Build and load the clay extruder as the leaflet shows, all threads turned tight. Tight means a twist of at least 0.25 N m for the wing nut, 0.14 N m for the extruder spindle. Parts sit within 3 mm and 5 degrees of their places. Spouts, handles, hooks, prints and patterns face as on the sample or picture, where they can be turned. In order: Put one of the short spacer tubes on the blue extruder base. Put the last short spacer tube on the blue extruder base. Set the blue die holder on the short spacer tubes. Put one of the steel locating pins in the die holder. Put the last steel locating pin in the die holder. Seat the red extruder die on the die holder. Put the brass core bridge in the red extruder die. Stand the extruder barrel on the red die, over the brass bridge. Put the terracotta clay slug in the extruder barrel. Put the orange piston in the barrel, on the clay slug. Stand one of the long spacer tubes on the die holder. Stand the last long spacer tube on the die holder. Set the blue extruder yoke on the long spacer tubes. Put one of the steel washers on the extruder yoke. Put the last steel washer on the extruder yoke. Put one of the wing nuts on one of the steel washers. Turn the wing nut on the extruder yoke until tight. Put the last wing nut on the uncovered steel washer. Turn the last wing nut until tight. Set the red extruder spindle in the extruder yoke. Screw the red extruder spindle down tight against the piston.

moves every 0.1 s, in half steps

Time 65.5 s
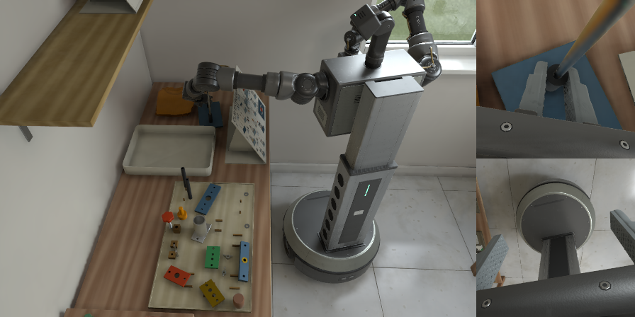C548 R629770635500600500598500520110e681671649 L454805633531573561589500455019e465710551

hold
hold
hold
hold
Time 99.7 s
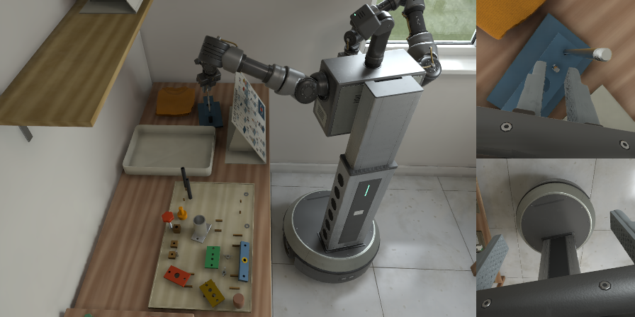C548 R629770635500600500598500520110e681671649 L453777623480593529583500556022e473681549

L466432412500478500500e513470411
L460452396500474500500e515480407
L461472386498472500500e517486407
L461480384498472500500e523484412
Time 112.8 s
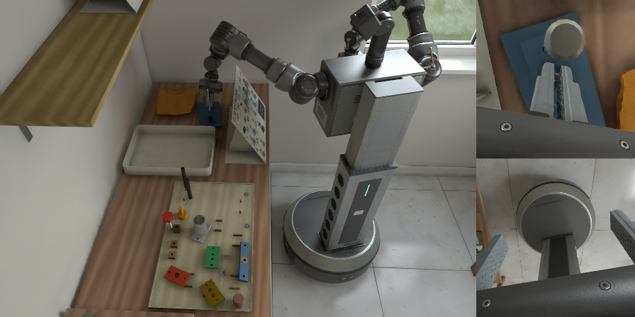C548 R629770635500600500598500520110e681671649 L456792607487593466407500537006e482687586

hold
L500508498
L500514498
L500518498
L500520500
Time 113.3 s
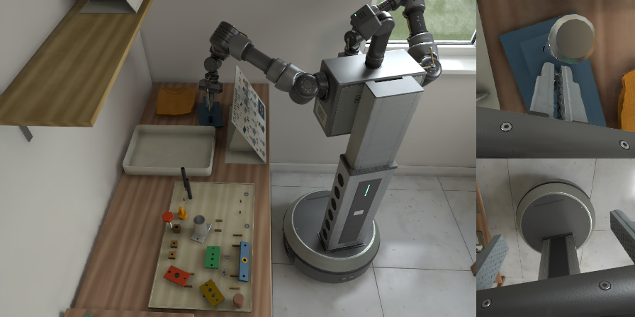C548 R629770635500600500598500520110e681671649 L456793607486593466407500537006e482688586

L500522500
L500526500
hold
hold
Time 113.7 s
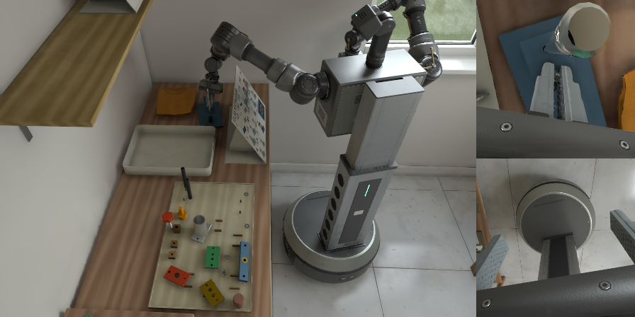C548 R629770635500600500598500520110e681671649 L456794607486593466407499537006e482688587

L498524498
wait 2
L498516498
L498512498
L498506498
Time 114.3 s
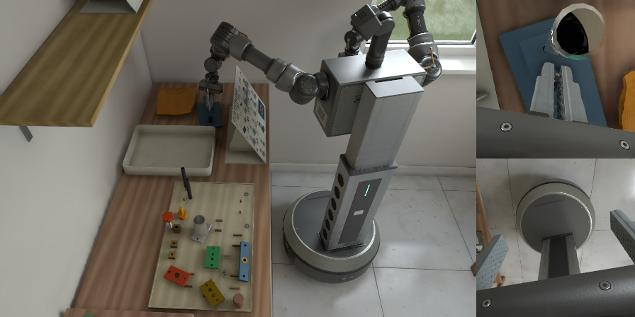C548 R629770635500600500598500520110e681671649 L456794607486593466407500537006e482688587

L500500498
hold
hold
L500500500
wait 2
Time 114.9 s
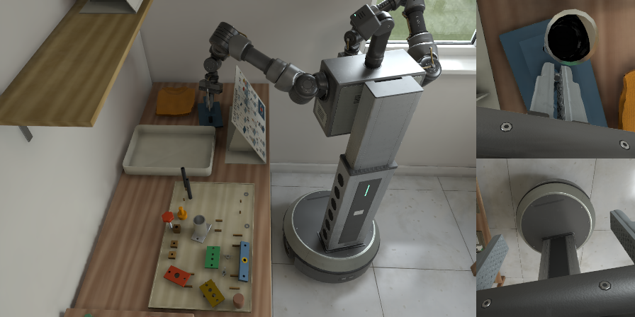C548 R629770635500600500598500520110e682671649 L456794607487593466407501537006e482688586

hold
L500500500500500500510
hold
hold
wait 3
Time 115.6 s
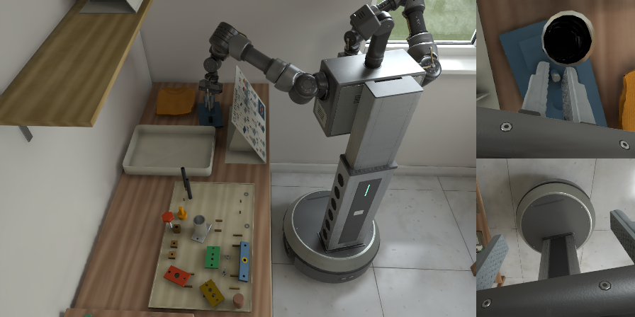C548 R629770635500600500598500520110e681671649 L456794607487593466407501537016e482688586

L500482500500500500540
L500464500500500500540
L500444500500500500540
L502434498500500500540
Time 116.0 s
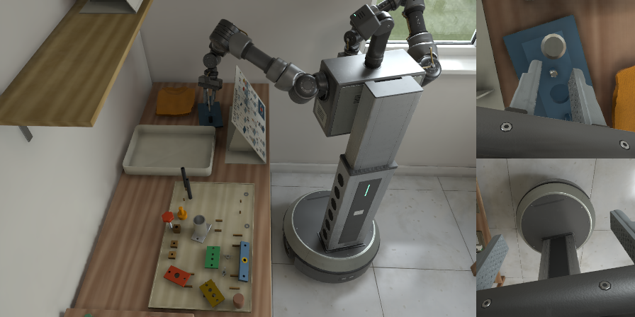C548 R629770635500600500598500520110e681671649 L456786607487593466407501537037e482684584

L502416500500500500540
L500402500500500500540
L498392498500500500540
L499392492500500500540
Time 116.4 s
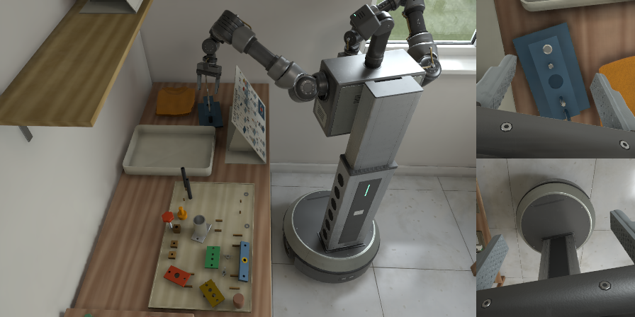C548 R629770635500600500598500520110e681671649 L456767607487593467407500538088e486673580

L491408471500502500527
L481432446500504498500
L471480423500506498500
L466526412500506498500e476498431
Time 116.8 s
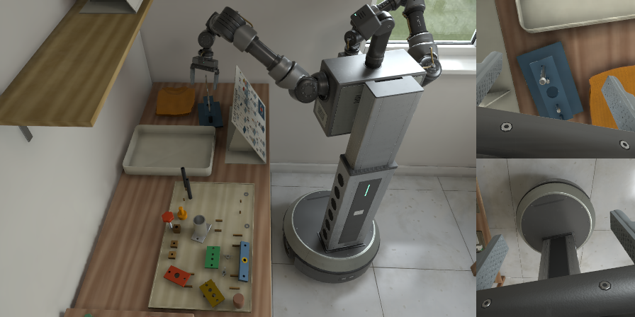C548 R629770635500600500598500520110e681671649 L452757596487594468409501540107e487665569

L466558412500506498500e470514435
L468568417500506496500e464526436
L475572427502506496500e462538440
L476570433502506498500e465542446
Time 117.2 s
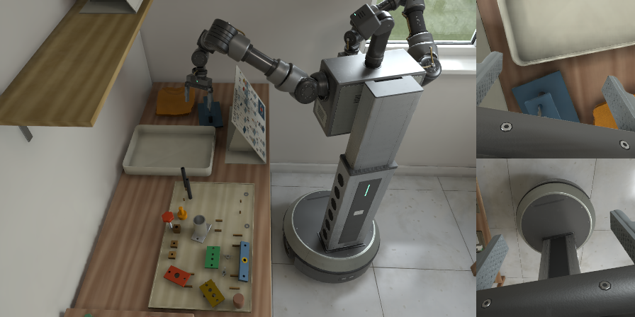C548 R629770635500600500598500520110e681671649 L446770580488595470410503544107e480670556

L483558450
L489538471500502500500
L497518490500502500500
L500506498
